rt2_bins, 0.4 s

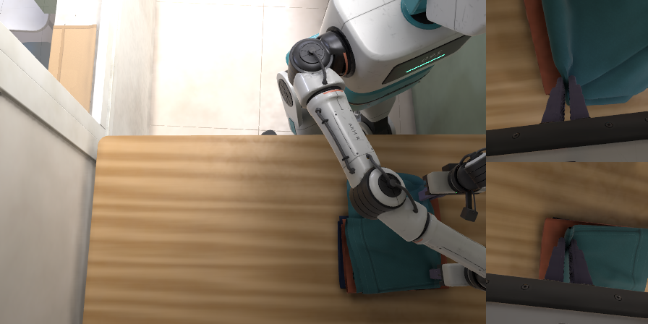R 597 -113 72, -4 -7 -100, -40 -91 8, 9. L 412 -33 72, 0 -7 -100, -40 -91 6, 8. Base. Camera 381 -561 1193, -23 11 -97, 43 90 0

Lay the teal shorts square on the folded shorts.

0 132 137 117 129 127 129 240 131 137 117 131 127 128 241 128 128 128
